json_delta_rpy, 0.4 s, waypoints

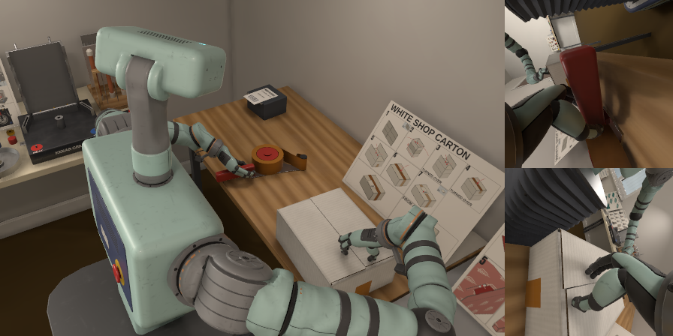R 458 -104 128, 19 17 -97, -59 80 2, 47, tips 12 12 105, 18 70 105, 3 72 105. L 439 412 30, 83 -11 -55, 13 99 0, 29, tips 13 -20 104, 18 -61 105, 4 -63 105. Base. Camera -122 -609 997, 38 67 -64, 87 -49 0

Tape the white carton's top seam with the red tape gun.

{"right": {"position": {"x": 1.3, "y": 0.0, "z": -3.6}, "rotation": {"roll": 0.3, "pitch": 0.2, "yaw": 0.0}, "grip": 0.65, "thumb": {"thumb_x": 1.0, "thumb_y": -5.0, "thumb_z": 0.0}, "index": {"index_x": 0.4, "index_y": 1.9, "index_z": 0.1}, "middle": {"middle_x": 0.0, "middle_y": 0.2, "middle_z": 0.0}}, "left": {"position": {"x": 0.1, "y": -0.2, "z": -5.0}, "rotation": {"roll": 0.2, "pitch": 0.2, "yaw": 0.1}, "grip": 0.45, "thumb": {"thumb_x": -0.5, "thumb_y": 4.6, "thumb_z": 0.9}, "index": {"index_x": 0.3, "index_y": -2.6, "index_z": 0.2}, "middle": {"middle_x": 0.0, "middle_y": -0.6, "middle_z": 0.3}}}
